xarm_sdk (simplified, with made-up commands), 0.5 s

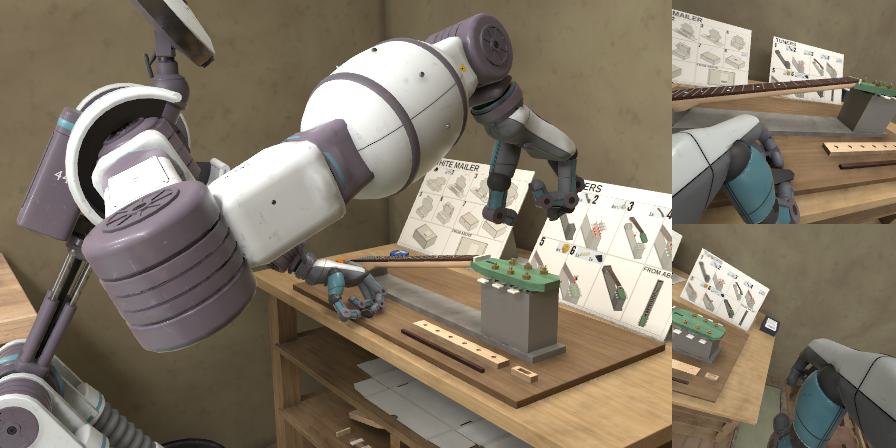R 539 -514 346, 0 1 -100, 100 -3 0, 29, tips 24 24 134, 24 92 135, 9 54 93. L 533 66 15, 18 -66 -73, -97 -23 -3, 15, tips 26 -33 133, 26 -81 135, 8 -55 93. Base. Camera -19 -1274 566, 33 92 -23, 94 -35 -4
right.set_servo_cartesian([539.2, -514.2, 345.9, -179.8, -0.3, 88.3])
right.set_gripper_position(210)
right.move_thumb(24.2, 23.6, 133.6)
right.move_index(24.4, 92.2, 135.0)
right.move_middle(8.8, 54.5, 92.8)
left.set_servo_cartesian([533.4, 66.0, 15.2, -177.5, -43.1, -78.3])
left.set_gripper_position(106)
left.move_thumb(25.7, -32.5, 133.4)
left.move_index(26.4, -81.0, 135.3)
left.move_middle(8.1, -54.5, 93.1)
base.move(0.0, 0.0, 0.0)

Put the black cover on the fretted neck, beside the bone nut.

right.set_servo_cartesian([540.0, -514.2, 345.7, -179.7, -0.3, 88.3])
right.set_gripper_position(208)
right.move_thumb(24.2, 24.2, 133.6)
right.move_index(24.2, 92.3, 134.9)
right.move_middle(8.8, 54.5, 92.9)
left.set_servo_cartesian([534.6, 66.1, 13.4, -177.3, -43.1, -78.3])
left.set_gripper_position(29)
left.move_thumb(24.5, -37.7, 133.4)
left.move_index(27.6, -70.5, 135.4)
left.move_middle(8.1, -54.5, 93.2)
base.move(0.1, -0.1, 0.0)
